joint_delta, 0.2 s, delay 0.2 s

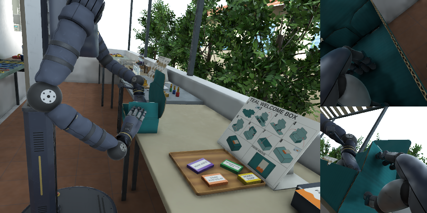R joints -26 22 -9 80 -31 72 43, 287 -140 859, 49 79 -37, 25 28 93, 74, tips 17 35 123, 30 123 116, 4 125 121, -14 122 116, -32 112 96. L joints 31 34 -74 99 -115 48 138, 349 27 817, 0 -1 -100, 6 100 -1, 69, tips 15 -4 124, 20 -86 126, 4 -90 125, -12 -91 122, -27 -93 108. Torso joints 826. Base. Camera 35 -1048 1234, 37 89 -28, 93 -35 11

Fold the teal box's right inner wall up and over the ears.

R514608433644374307607500t500500500i501500500m500501500r500500500l500500500 L497498497489499497494502t500500500i501497500m500500500r500500500l500499500 B500500500
